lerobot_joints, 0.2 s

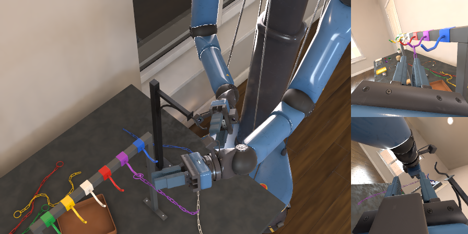R joints -41 -10 107 -117 -27 42, 502 37 316, 91 27 31, -17 -42 89, 44. L joints -9 23 86 69 -37 94, 726 -17 374, 73 -68 6, -61 -68 -40, 16. Torso joints 787. Camera 1140 275 1292, -52 -30 -80, -50 87 0
{"right_j1.pos": -41.4, "right_j2.pos": -10.3, "right_j3.pos": 107.0, "right_j4.pos": -116.8, "right_j5.pos": -26.9, "right_j6.pos": 42.3, "right_grip.pos": 47, "left_j1.pos": -9.4, "left_j2.pos": 23.3, "left_j3.pos": 85.8, "left_j4.pos": 68.6, "left_j5.pos": -36.5, "left_j6.pos": 94.4, "left_grip.pos": 17, "t1.pos": 786.7}

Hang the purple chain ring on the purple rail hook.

{"right_j1.pos": -41.4, "right_j2.pos": -10.3, "right_j3.pos": 107.0, "right_j4.pos": -116.8, "right_j5.pos": -26.9, "right_j6.pos": 42.4, "right_grip.pos": 47, "left_j1.pos": -5.3, "left_j2.pos": 21.9, "left_j3.pos": 87.7, "left_j4.pos": 71.2, "left_j5.pos": -40.4, "left_j6.pos": 92.8, "left_grip.pos": 17, "t1.pos": 786.7}
